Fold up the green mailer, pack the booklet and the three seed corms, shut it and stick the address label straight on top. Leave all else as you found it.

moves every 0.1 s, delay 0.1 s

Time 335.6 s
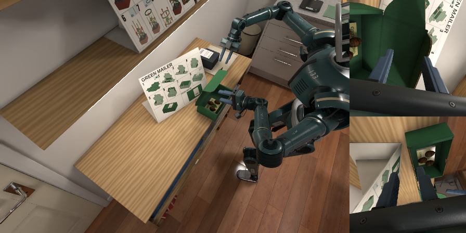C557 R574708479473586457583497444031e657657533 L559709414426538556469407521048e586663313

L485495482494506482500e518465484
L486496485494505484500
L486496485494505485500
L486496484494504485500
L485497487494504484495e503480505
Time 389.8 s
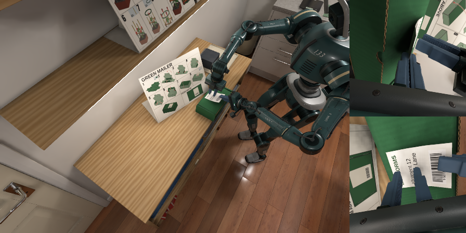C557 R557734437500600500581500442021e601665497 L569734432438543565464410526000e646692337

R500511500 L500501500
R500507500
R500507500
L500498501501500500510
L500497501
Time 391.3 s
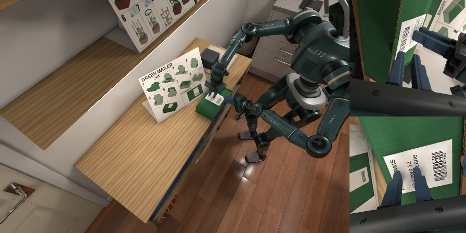C557 R558738437500600500581500442020e601668496 L575733428438543566464410525013e651692333

L502499498
hold
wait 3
R500496501e499494501 L493490480499501500500
R502490500 L488480462499502499505
R506489496 L486480463499503499500
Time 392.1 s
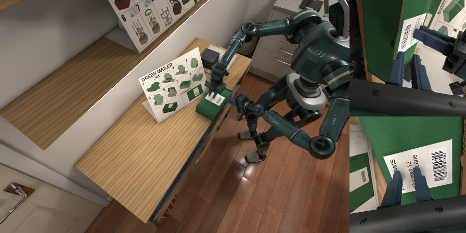C557 R558738437500600500581500442021e601667497 L576731424439544566464410526013e653688330

R510494492 L489488478499504499500
R511499491 L489494487499504499500
R512499491 L488495486498504499500e479448515
R513499490 L489495484498504498500e481450518
R513499490 L490494484498504499506e486459517
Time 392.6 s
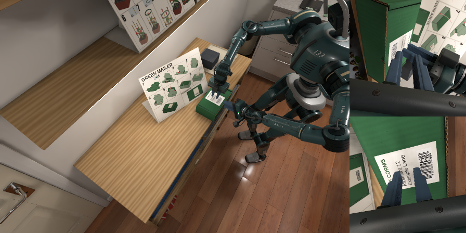C557 R563734433500600500581500442021e601664496 L569724410444546569465411530018e645654332

R510504493 L488494481498506498500e489471516
R505507496 L481490476497509498500e490482513
R503512498 L478490472496511496506e491492510
R501510499 L476490468495512495500e488497512
R501507500 L472487463495513495500e482505515
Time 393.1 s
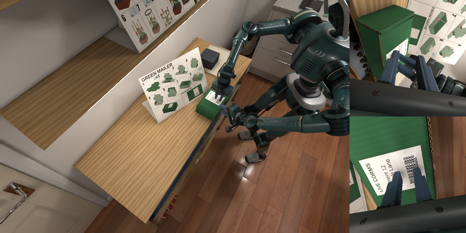C557 R567737431500600500581500442021e601665495 L561720400455550574466414538030e641646337

R498498500500500500504 L476488469496511496500e485510512
R496490499 L488495484
R491486498500500500517
R484489496
R481496495500500500523
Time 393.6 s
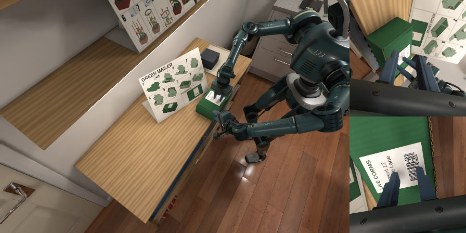C557 R565735430500600500581500442033e602665494 L553716388469557576467418547030e636648342

R485501497
R491506499
R496512500 L500499500
R499514500
R499509500
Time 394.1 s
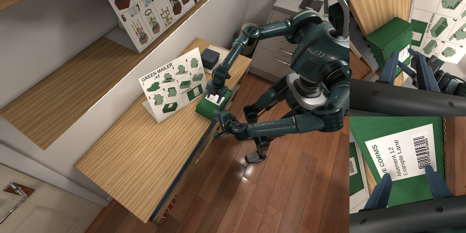C557 R559736429500600500582500442056e603668488 L553716388468556576467418547030e636648342

R500499501
R501491502
R508487512
R519491527e492483543 Le500500500
R521501531
